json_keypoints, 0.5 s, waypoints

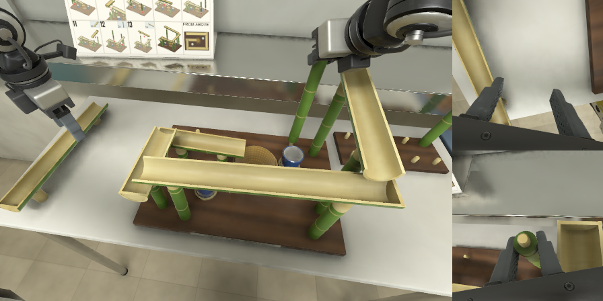R 550 -119 286, 69 19 -70, 26 -97 0, 25. L 406 396 165, 0 0 -100, -48 -88 0, 64. Base. Head 8 52. Camera 115 10 513, 62 8 -78, 14 -99 0
{"right": {"points": [466.7, -141.8, 369.4, 544.1, -97.9, 285.9, 555.5, -141.0, 285.8]}, "left": {"points": [406.9, 395.4, 285.2, 386.2, 359.3, 165.2, 426.6, 432.5, 165.3]}, "base": [0.0, 0.0, 0.000], "head": [0.136, 0.899]}

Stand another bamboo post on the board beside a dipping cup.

{"right": {"points": [466.6, -141.6, 369.6, 547.1, -109.5, 286.1, 552.3, -129.2, 286.0]}, "left": {"points": [409.7, 493.9, 235.9, 407.7, 451.8, 116.1, 411.5, 535.3, 115.8]}, "head": [0.134, 0.898]}
